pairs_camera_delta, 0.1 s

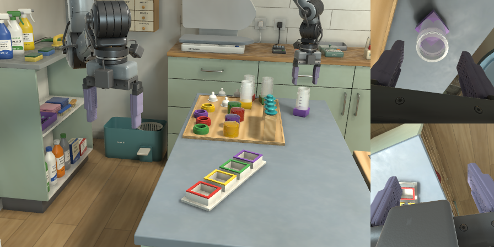R -152 -11 957, -2 94 35, -95 -13 29, 94. L 486 -172 1823, -2 94 34, 99 -2 11, 74. Base. Camera 605, 2 -94 -35

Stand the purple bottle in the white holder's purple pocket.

R: position x=+0 y=+0 z=+0 | L: position x=-1 y=+22 z=+7 rotation rx=+0.5 ry=+0.0 rz=+0.0 | base forward=+0 left=+0 turn_left=+0.0
